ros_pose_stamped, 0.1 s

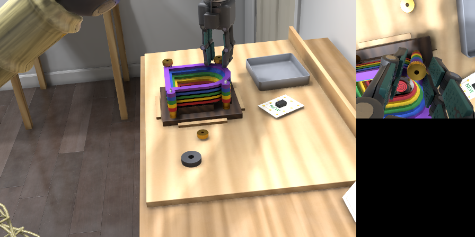R 800 -164 120, -1 0 -100, 66 -75 0, 36. Camera 277 -1131 640, 32 78 -54, 90 -42 -8
pose: {position: {x: 0.7998, y: -0.1637, z: 0.1198}, orientation: {x: -0.937, y: -0.350, z: 0.002, w: 0.001}}
gripper: {position: 0.0356}

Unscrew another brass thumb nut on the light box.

pose: {position: {x: 0.7998, y: -0.1643, z: 0.1200}, orientation: {x: -0.994, y: -0.113, z: 0.003, w: -0.003}}
